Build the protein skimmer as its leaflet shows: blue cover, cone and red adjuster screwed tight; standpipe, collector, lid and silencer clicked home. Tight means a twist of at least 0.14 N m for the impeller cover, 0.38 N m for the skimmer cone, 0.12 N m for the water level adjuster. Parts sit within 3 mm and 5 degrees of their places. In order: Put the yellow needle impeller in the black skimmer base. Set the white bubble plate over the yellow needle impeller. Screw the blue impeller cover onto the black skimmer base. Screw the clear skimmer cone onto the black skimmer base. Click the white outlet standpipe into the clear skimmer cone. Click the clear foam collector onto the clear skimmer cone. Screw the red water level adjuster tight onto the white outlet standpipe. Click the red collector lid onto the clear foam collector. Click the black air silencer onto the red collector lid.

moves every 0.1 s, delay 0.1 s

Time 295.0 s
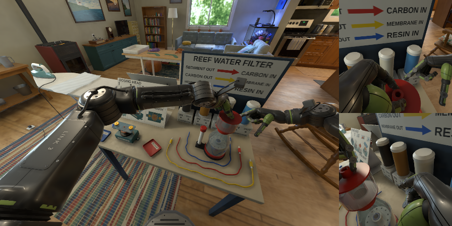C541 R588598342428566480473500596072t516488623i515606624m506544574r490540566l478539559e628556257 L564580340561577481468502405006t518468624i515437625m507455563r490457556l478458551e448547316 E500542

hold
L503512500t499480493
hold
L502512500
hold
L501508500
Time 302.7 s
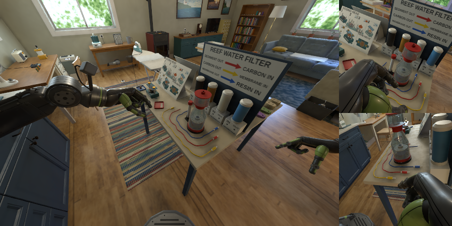C541 R625609308436567462449500586072t516488623i515606624m506544574r490540566l478539559e630556247 L478565329573566481475500403021t515478625i516428626m506456575r490460566l479461559e372550276 E500542

B463446545
B465448543
B466450541
B467453539
B470457536
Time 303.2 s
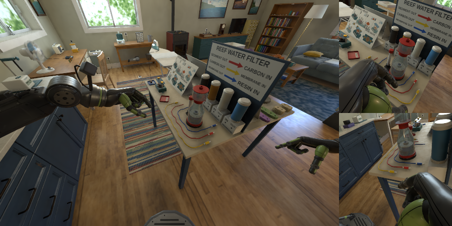C541 R625609307436567462449500586072t516488623i515606624m506544574r490540566l478539559e630556247 L478565328573566481475500403021t515478625i516428626m506456575r490460566l479461559e372550275 E500542

B472461533
B475464530
B477467527
B479471525
B482476521
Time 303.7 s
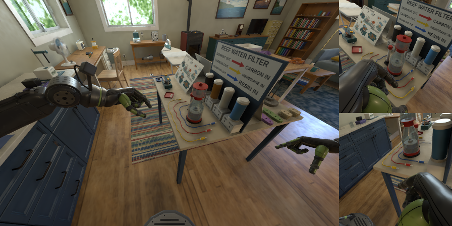C541 R625609307436567462449500586072t516488623i515606624m506544574r490540566l478539559e631555246 L478565328573566481475500403021t515478625i516428626m506456575r490460566l479461559e373550274 E500542

B486480517
B488483514
B491488510
B494492506
hold
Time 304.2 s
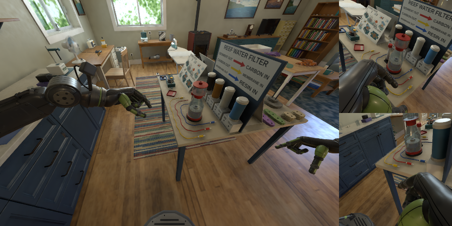C541 R625609307436567462449500586072t516488623i515606624m506544574r490540566l478539559e631555247 L477565328573566481475500403021t515478625i516428626m506456575r490460566l479461559e373550272 E500542

B500498501
B500495502
B499489504
B498484506
B497480508
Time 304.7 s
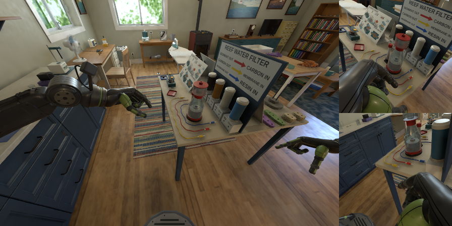C541 R626609307437567462449501586072t516488623i515606624m506544574r490540566l478539559e633556246 L478565328573565481475500403021t515478625i516428626m506456575r490460566l479461559e375550271 E500542

B496475509
B496471510
B496467512
B495463514
B494459515
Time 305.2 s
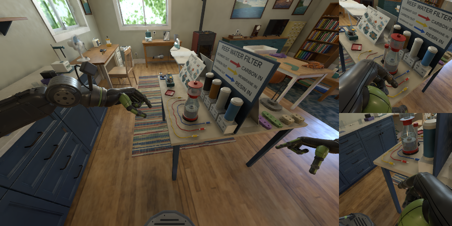C541 R626609307436567462449500586072t516488623i515606624m506544574r490540566l478539559e631556246 L478565328573566481475500403021t515478625i516428626m506456575r490460566l479461559e373550272 E500542

B494455516
B494452517
B494449519
B494447520
B493444521
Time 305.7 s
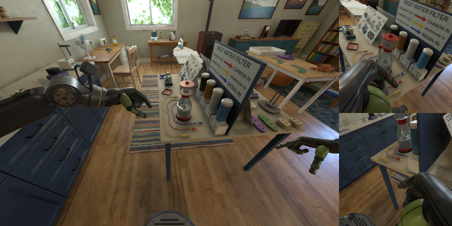C541 R625609307436567462449500586072t516488623i515606624m506544574r490540566l478539559e630556246 L478565328573566481475500403021t515478625i516428626m506456575r490460566l479461559e372550273 E500542

B492442521
B492440521
B493438522
B493438523
B492437523
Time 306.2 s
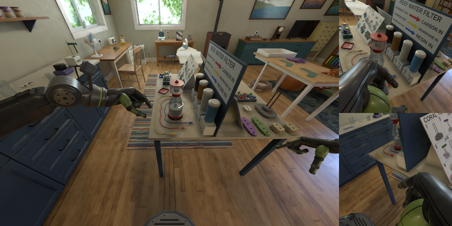C541 R625609307436567462449500586072t516488623i515606624m506544574r490540566l478539559e629556246 L478565328573566481475500403021t515478625i516428626m506456575r490460566l479461559e371550273 E500542

B492436524
L499499498 B492436524
B492437523
B492437522
B493437523
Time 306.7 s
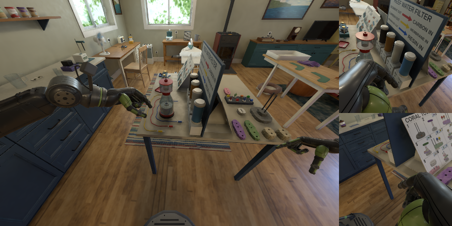C541 R625609307436567462449500586072t516488623i515606624m506544574r490540566l478539559e629556246 L478565328573566481475500403021t515478625i516428626m506456575r490460566l479461559e371550273 E500542

B493439523
B493441522
B493442521
B493444520
B493448519
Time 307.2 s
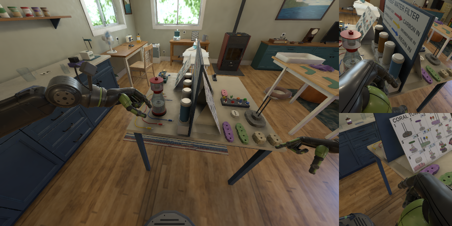C541 R625609307436567462449500586072t516488623i515606624m506544574r490540566l478539559e629556246 L478565328573566481475500403021t515478625i516428626m506456575r490460566l479461559e371550273 E500542

B493450518
B494453517
B495456516
B495460515
B495464513
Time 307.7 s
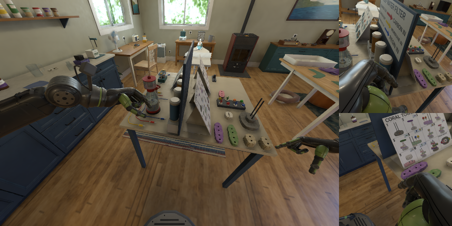C541 R625609307436567462449500586072t516488623i515606624m506544574r490540566l478539559e630556246 L478565328573566481475500403021t515478625i516428626m506456575r490460566l479461559e372550272 E500542

B495468512
B496472510
B497476509
B498481507
B498486505
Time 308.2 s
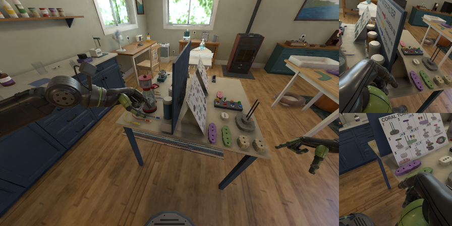C541 R625609307436567462449500586072t516488623i515606624m506544574r490540566l478539559e631555246 L477565328573566481475500403021t515478625i516428626m506456575r490460566l479461559e372550272 E500542

B498491503
B499495502
B500497501
B500496501
B499492503
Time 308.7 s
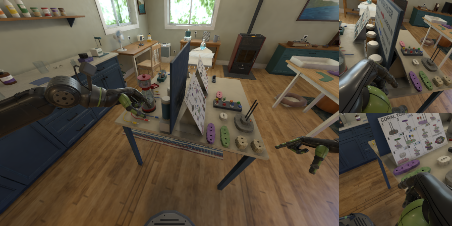C541 R625609307436567462449500586072t516488623i515606624m506544574r490540566l478539559e632555246 L478565328573566481475500403021t515478625i516428626m506456575r490460566l479461559e374550271 E500542

B498487505
B497481507
B497477509
B496473510
B496469511
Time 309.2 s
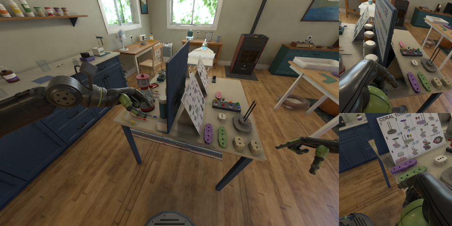C541 R625609307436567462449500586072t516488623i515606624m506544574r490540566l478539559e631556246 L478565328573566481475500403021t515478625i516428626m506456575r490460566l479461559e373550272 E500542

B496465513
B495461515
B494457516
B494454517
B494452518
